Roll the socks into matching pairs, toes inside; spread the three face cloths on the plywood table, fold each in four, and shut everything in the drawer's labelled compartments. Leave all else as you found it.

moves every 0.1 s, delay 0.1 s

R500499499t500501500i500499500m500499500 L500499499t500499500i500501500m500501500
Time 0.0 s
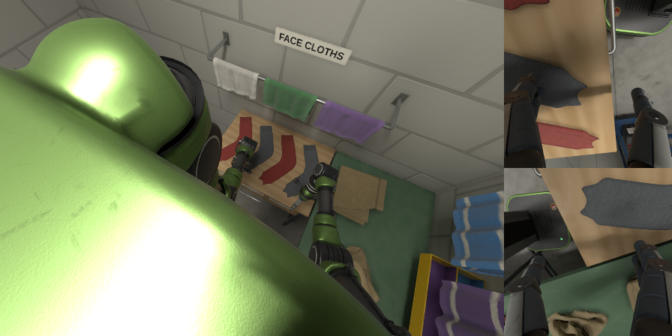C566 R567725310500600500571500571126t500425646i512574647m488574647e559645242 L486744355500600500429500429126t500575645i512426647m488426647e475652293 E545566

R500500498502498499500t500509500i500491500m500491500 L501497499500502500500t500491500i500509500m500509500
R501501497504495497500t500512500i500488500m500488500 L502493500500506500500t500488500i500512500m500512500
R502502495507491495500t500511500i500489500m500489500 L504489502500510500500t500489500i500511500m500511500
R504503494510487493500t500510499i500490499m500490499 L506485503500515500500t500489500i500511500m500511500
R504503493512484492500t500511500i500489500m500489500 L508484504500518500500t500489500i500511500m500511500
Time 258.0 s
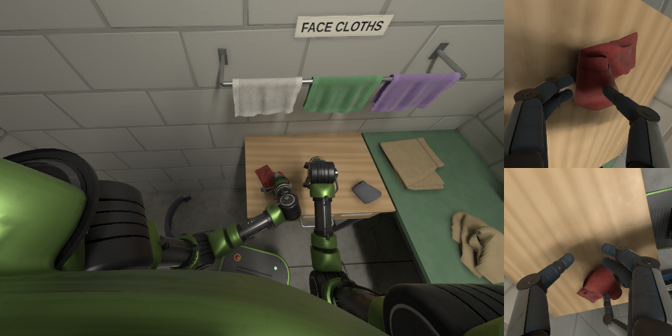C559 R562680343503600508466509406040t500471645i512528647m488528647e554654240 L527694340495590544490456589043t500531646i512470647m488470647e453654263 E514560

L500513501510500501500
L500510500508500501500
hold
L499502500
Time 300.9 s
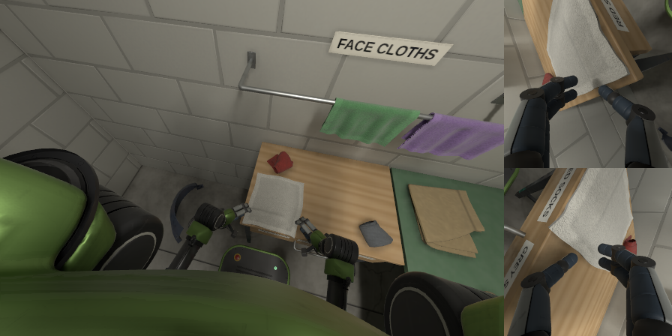C560 R550698289462565565461425553030t500476646i512523647m488523647e538642181 L489698305566563541443578474030t500524646i512477646m488477647e424642210 E514560

R498497503503478491500 L502497502508522506500
R498497502503478491500 L502497502508522506500
R498497502503477491500 L502498501508522506500
R498498502504477491500 L502498501509522506500
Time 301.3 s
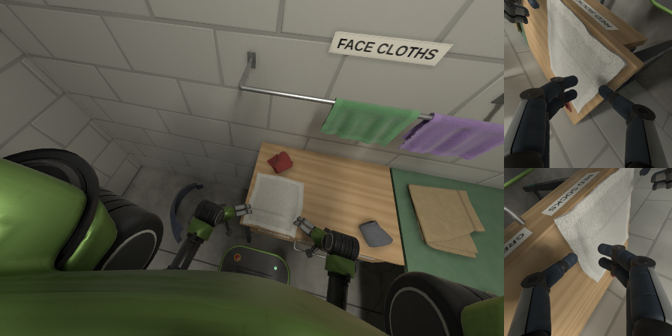C560 R549698290454567558444427539030t500476646i512523647m488523647e539643183 L490698305571564530434575494030t500524646i512477646m488477647e427643211 E514560

R497498502503477491500 L502498501509522506500
R497499502503478490500 L502498501508522507500
R497499502503478490500 L502499501508522508500
R497499502503478490500 L503499501508522508500
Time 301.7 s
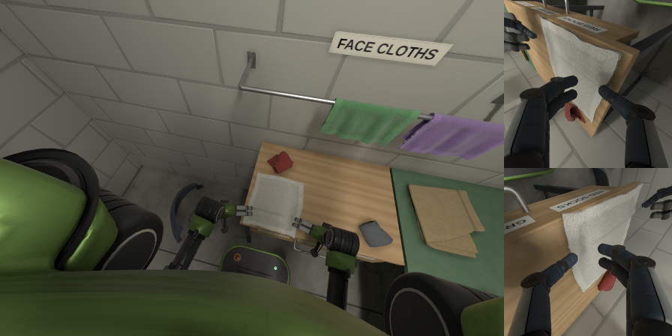C560 R548697290447571546427434517030t500476646i512523647m488523647e541645185 L491697305572567517431569522030t500524646i512477646m488477647e428645213 E514560

R497499502502478490500 L503499501508522508500
R497499502502478489500 L503499500508522508500
R496499501502478489500 L503499500508522508500
R496499501503478490500 L503499500508522508500
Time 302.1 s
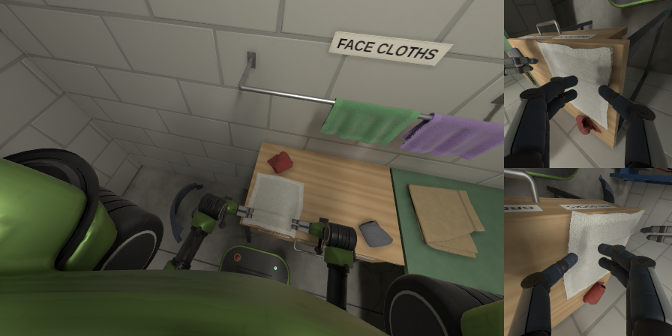C560 R547697291445576534418443495030t500476646i512523647m488523647e544646187 L491697305568573505433559546030t500524646i512477646m488477647e428646217 E514560

R496499501503478490500 L503499500508521508500
R496499501502479489500 L503499500508521509500
R496499501502479488500 L503499500508521510500
R496500501502479488500 L503499500508521510500
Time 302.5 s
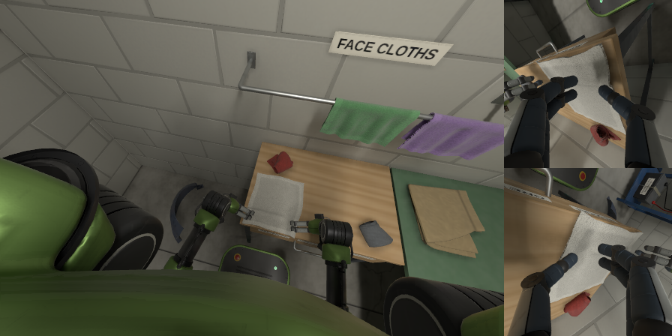C560 R546697291447582523416454472030t500476646i512523647m488523647e548647188 L492697305561579496442548566030t500524646i512477646m488477647e427648220 E514560

R496500501502479488500 L503500499508521510500
R496501501502479488500 L503501499508520510500
R496501501502479488500 L503501498508520511500
R495501500502479488500 L503501498508521511500
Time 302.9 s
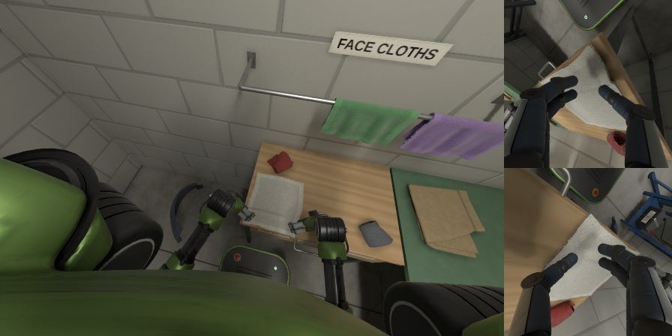C560 R545697291455589513420466451030t500476646i512523647m488523647e553648189 L493697305549587490456535583030t500524646i512477646m488477647e426649224 E514560

R495501500502479488500 L503501498508521511500
R495501500502479488500 L503501498508520511500
R495502499502479487500 L504502498508520511500
R494502499501479487500 L504502497508520512500
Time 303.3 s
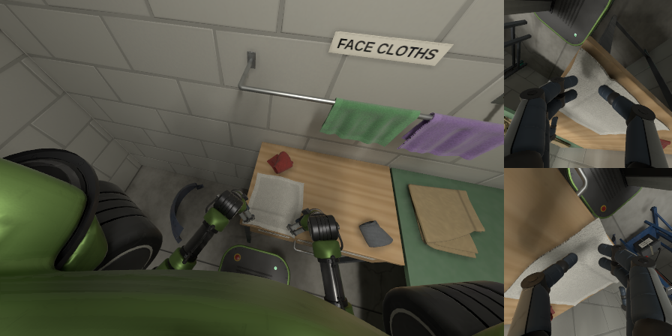C560 R543698291466594505431478431030t500476646i512523647m488523647e557648190 L493698304535593488473522594030t500524646i512477646m488477647e424650228 E514560

R493502499501480486500 L504502497508519512500
R493502499502480486500 L504502496508519512500
R494503498502480486500 L503503496508519513500
R494504498502480486500 L503504496508519513500
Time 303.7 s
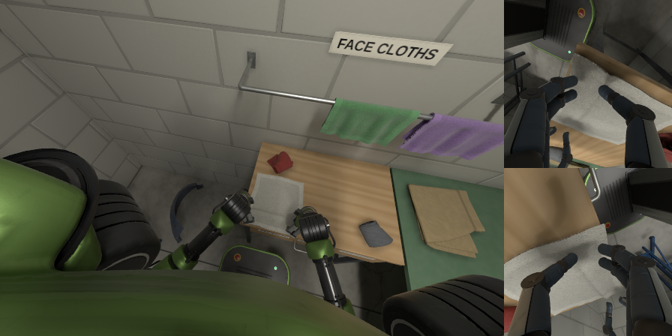C560 R542698290481598500446490416030t500476646i512523647m488523647e563649192 L494698303519598491493510599030t500524646i512477646m488477647e422651233 E514560

R496505498502481487500 L503504497508518512500
R497505499501484489500 L502505498507516510500
R498507499501488492500 L502507499505512507500
R499509499500492496500 L501510499503508504500
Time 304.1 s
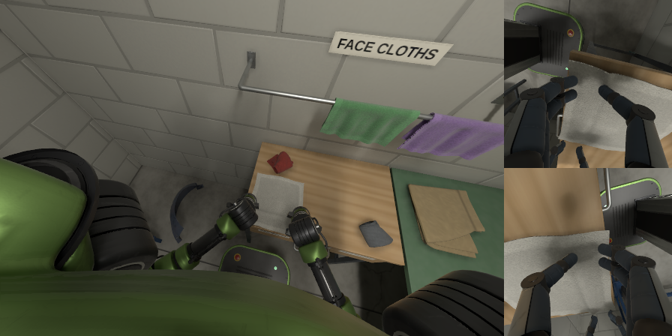C560 R541700290496600499465498406030t500476646i512523647m488523647e568649194 L495700302503600498513502599030t500524646i512477646m488477647e420651238 E514560

R499510500 L500510499
R500510500500498500500 L499510499500502500500
R500507500 L499507500
L500504500
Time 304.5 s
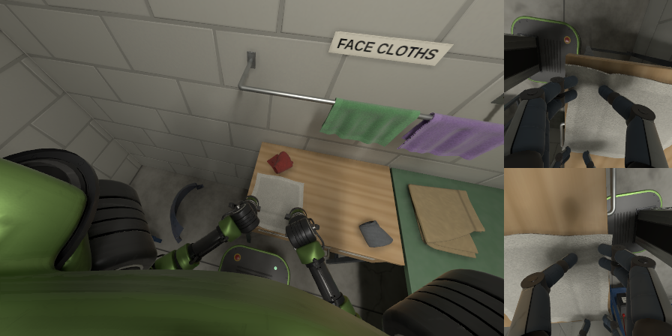C560 R540703290500600499472499404030t500476646i512523647m488523647e569649194 L495703302500600500521500598030t500524646i512477646m488477647e419651238 E514560

hold
hold
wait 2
R500501499 L500501499
R500502499
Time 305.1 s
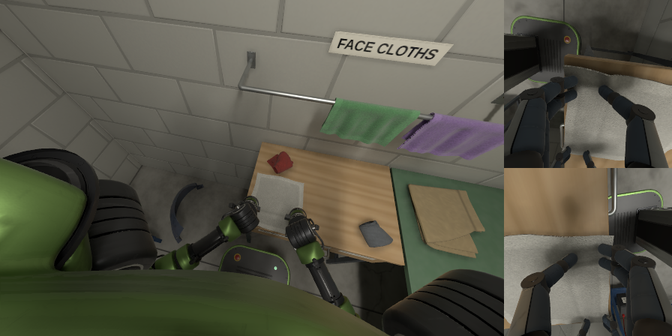C560 R540704290500600499472499404030t500476646i512523647m488523647e569649194 L495704302500600500521500598030t500524646i512477646m488477647e419651238 E514560

R500503500 L500502500
R499503500 L500502500
L500503500
R500502500 L499503500
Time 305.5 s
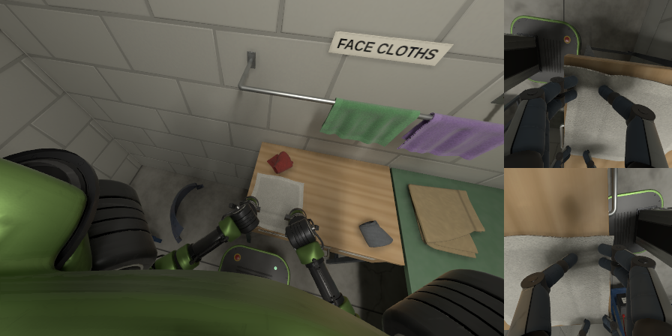C560 R540705290500600499472499404030t500476646i512523647m488523647e569649194 L495705302500600500521500598030t500524646i512477646m488477647e419651238 E514560

R500503500
L499502499
hold
L500501500
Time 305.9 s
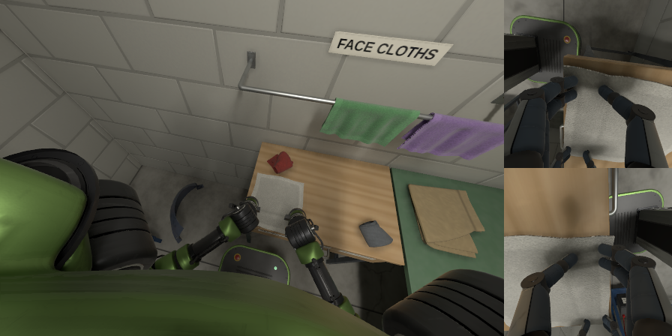C560 R540706290500600500472499404030t500476646i512523646m488523647e569649194 L495706302500600500521500598030t500524646i512477646m488477646e419651238 E514560

L500501500
Li500499501
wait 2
Rt500505500i500495500m500495500 Lt500495500i500504500m500505500
R500502501 L500501502i500505500
R501502502t500505500m500495500 L500502503t500495500
R501502503t500505500i500495500m500495500 L501502504t500495500i500505500m500505500
